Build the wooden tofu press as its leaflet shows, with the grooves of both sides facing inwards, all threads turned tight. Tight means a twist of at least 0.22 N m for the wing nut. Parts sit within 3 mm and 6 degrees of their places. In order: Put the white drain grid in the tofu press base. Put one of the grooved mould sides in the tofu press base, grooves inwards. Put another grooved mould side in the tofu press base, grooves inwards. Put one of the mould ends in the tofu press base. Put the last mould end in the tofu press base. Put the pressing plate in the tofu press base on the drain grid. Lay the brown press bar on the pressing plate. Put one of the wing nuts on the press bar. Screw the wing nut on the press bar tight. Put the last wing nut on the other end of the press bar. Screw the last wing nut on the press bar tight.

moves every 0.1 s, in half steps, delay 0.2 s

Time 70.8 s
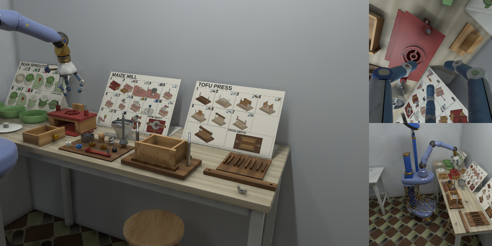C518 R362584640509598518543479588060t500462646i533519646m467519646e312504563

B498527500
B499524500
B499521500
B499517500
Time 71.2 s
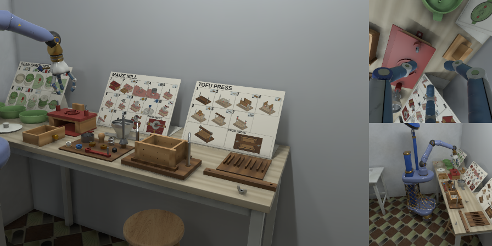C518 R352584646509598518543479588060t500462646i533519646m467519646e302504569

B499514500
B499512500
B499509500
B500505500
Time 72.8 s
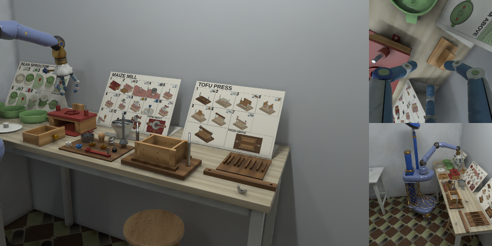C518 R353593671509598517543481588060t500462646i533519646m467519646e304521592

R524556566
R514544541
R506522520
R503508508
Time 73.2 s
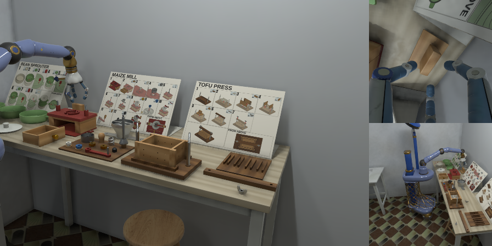C518 R358605685509598517543480588060t500462646i533519646m467519646e313541603

hold
hold
hold
hold
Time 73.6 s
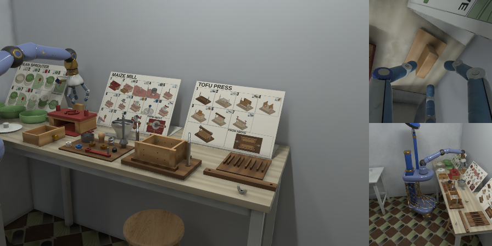C518 R358606686510598518543480588060t500462646i533519646m467519646e314543604

hold
R500498502
hold
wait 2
R500516498t500505500i496498500m504498500
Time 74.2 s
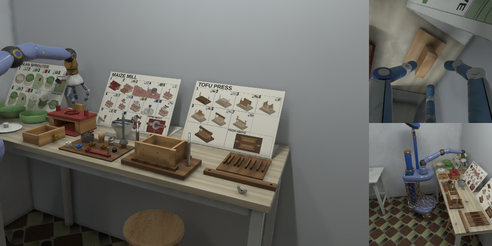C518 R358605687510598518543479588060t500462646i533519646m467519646e314543604

R500534498502498500500
R500540500t500505500i496498500m504498500
R500534500t500505500i496498500m504498500
R500520500i496498500m504498500
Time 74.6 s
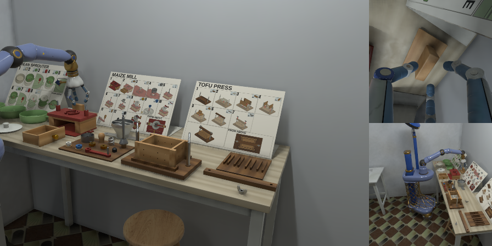C518 R358610687509598519542479588053t500466646i530518646m470517646e313543604

R500506498t500501500i499499500m501499500
Rt500508497i489493496m511494496
Rt500501500i499499500m501499500
Rt500503499i496497499m504497499
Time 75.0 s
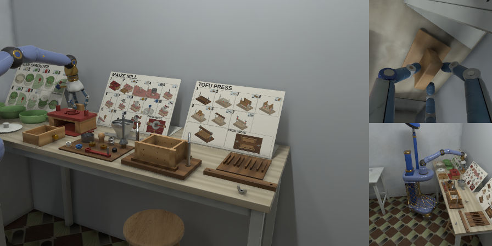C518 R358614687510598519542479588045t500470646i527516646m474515646e313543604

Rt500505499i494496498m506496498
R500496500t500508498i491495497m509495497
R500480500
R502458496t500508498i494496498m506496498
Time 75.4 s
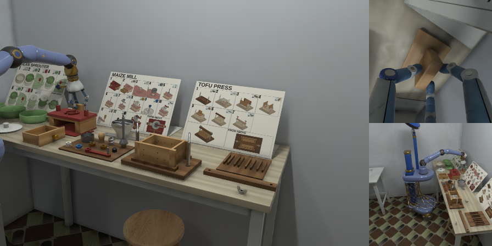C518 R358614687510598519542479588035t500474645i521513645m479512645e313543604

R502430480i495495498m505496498
R502410462t500508497m504495498
R502402440t500509497e476418458
R503406421498502500500
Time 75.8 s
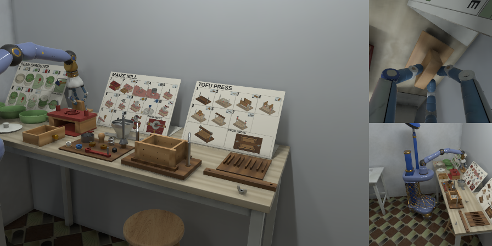C518 R359603684510598519542478588026t500475646i515511644m485512644e312535600

R504414407
R507422399
R506432395
R506438391498502502500
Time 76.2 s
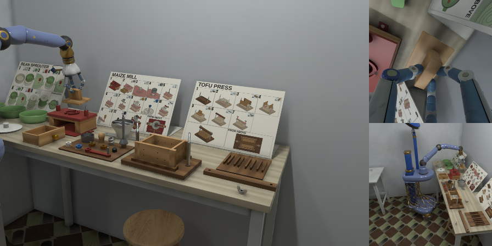C518 R360585667510598520542478588026t500476646i515511644m485511643e306516587

R506442387
R505446385
R507454383
R507460383498502500500
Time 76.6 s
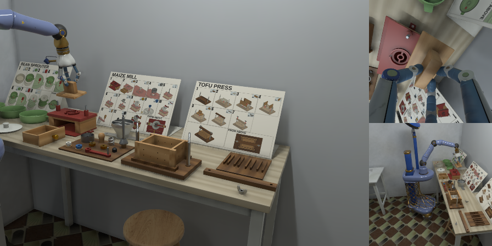C518 R361572644509598520543478587026t500476646i515511644m485511643e302502568

R508468389
R507478399
R505492425
R502504452
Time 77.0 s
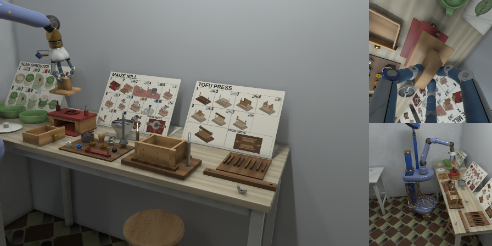C518 R362565621510597520544478587026t500476646i515511644m485511643e300494549

R502506478
hold
hold
hold
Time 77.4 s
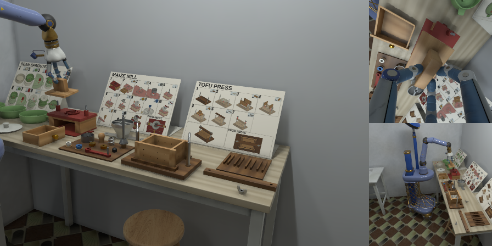C518 R363566612510598519544478587026t500476646i515511644m485511643e299493544

B500499500
B500495500
B500490500
B500484500
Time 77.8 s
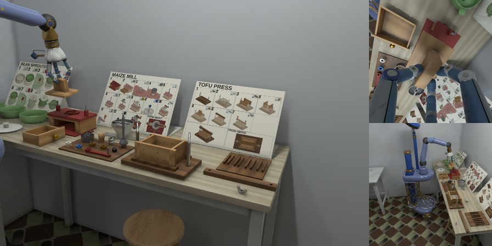C518 R363566612510598519544479587026t500476646i515511644m485511643e300493544

B500478500
R500500498 B500472501
B500467501
B500462500
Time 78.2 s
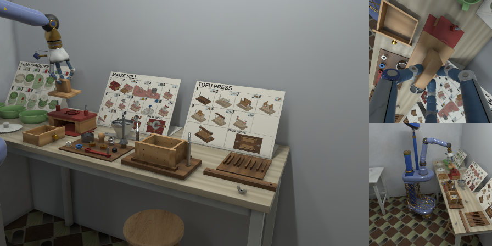C518 R369566607510598519544479587026t500476646i515511644m485511643e307493539

B500458500
B501453501
B501449501
R502498500 B500446500
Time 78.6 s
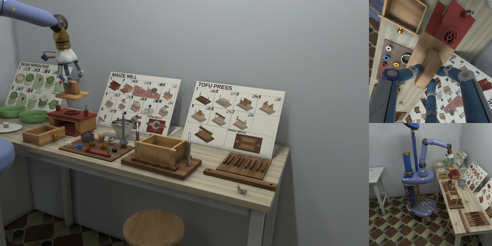C518 R383566598509598519544479587026t500476646i515511644m485511643e321493529

B500444500
B500441501
B500438501
B500438501
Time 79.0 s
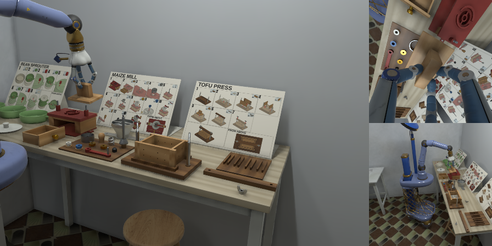C518 R401566586510598519544479587026t500476646i515511644m485511643e341493516

B501437501
B501436500
B500436500
B500437501
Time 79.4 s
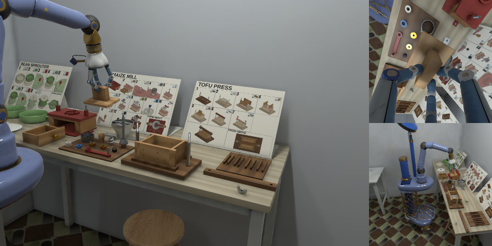C518 R423566572509598519544479587026t500476646i515511644m485511643e363493502

B500438501
B500440501
B500442501
B501446500
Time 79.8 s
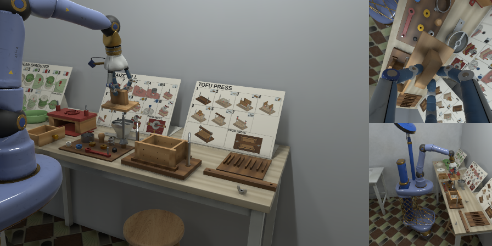C518 R445566558509598519543479588026t500476646i515511644m485511643e385493488

B501449500
B500453501
B500457501
B500461500
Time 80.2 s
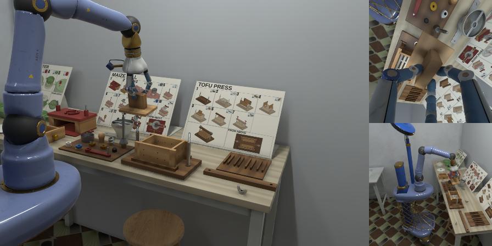C518 R464566546509598519543479588026t500476646i515511644m485511643e403493476

B500466500
B500471500
B500476500
B500482500
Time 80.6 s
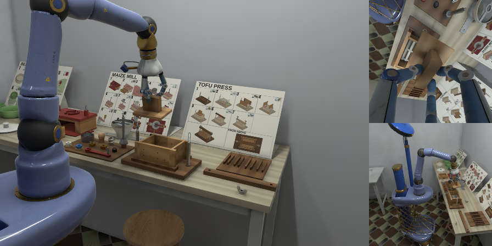C518 R477566537509598519543479588026t500476646i515511644m485511643e415493468

B500488500
B500494501
hold
hold
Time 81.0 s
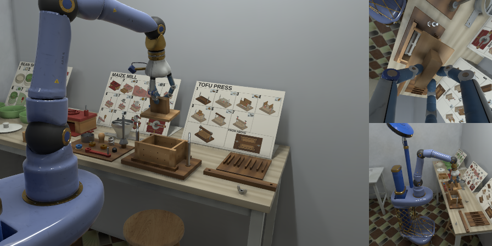C518 R483566533509598519543479588026t500476646i515511644m485511643e420493465

hold
hold
hold
R500502500
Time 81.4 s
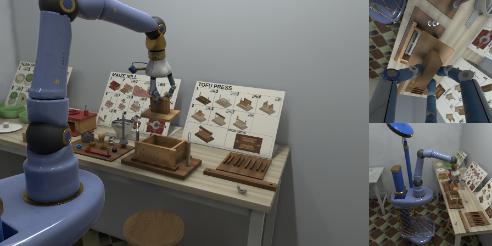C518 R483566533509598519543479588026t500476646i515511644m485511643e420493465

R506518495494500503500
R511540491486502505500
R515566491483502508500
R517584490483502510500
